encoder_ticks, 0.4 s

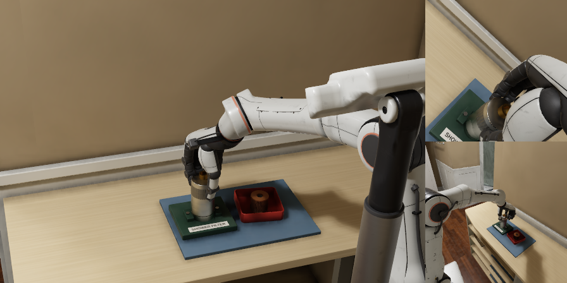R joints -24 9 104 -17 36 3, 622 264 119, -2 0 -100, 96 30 -1, 50, tips 20 31 176, 30 102 178, 5 102 178, -18 97 172, -40 100 156. Torso joints 426. Base. Camera -756 547 1095, 84 -19 -52, -20 -98 3
1771,2153,3232,1859,2454,2087,50,20,31,176,30,102,178,5,102,178,-18,97,172,-40,100,156,426,0,0,2048

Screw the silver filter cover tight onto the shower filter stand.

1698,2178,3199,1535,2601,2548,34,22,49,172,30,93,176,6,95,176,-18,97,172,-39,100,155,426,0,0,2048
